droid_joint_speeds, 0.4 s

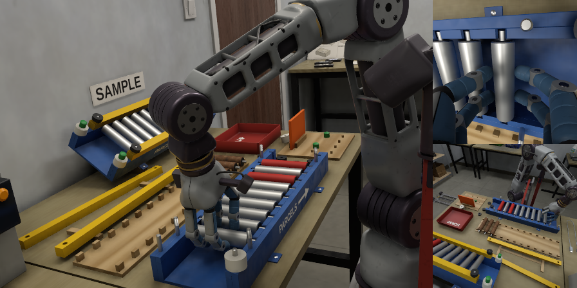R joints -54 7 106 -9 80 -34, 557 299 52, -1 -28 -96, -1 96 -28, 26, tips 19 -22 146, 18 20 146, -18 20 146, -18 -22 146. Torso joints 59. Camera 205 887 434, 48 -83 -30, -88 -47 -10

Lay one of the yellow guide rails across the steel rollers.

[0.00, -0.02, -0.07, 0.00, 0.09, -0.01, 0.81, 0.000, 0.000, 0.000, 0.000, 0.000, 0.000, 0.000, 0.000, 0.000, 0.000, 0.000, 0.000, 0.000]
